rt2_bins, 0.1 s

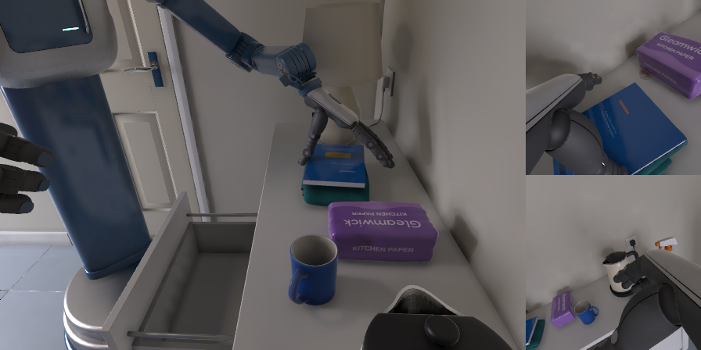R 714 -154 1151, -5 79 -61, 100 9 4, 136, tips 21 -16 175, 30 148 177, 6 149 178, -18 150 173, -40 147 146. L 650 456 866, 7 -25 -96, -86 -51 7, 136, tips 14 8 176, 37 -200 143, 6 -212 151, -25 -206 138, -54 -175 121. Camera 1152 -142 1281, -70 52 -49, 63 77 -8

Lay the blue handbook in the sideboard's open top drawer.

0 128 128 128 128 128 128 0 128 128 128 128 128 128 128 128 128 128 128 128 128 128 128 128 128 128 128 128 128 0 127 137 126 128 128 128 128 139 138 130 138 138 128 128 128
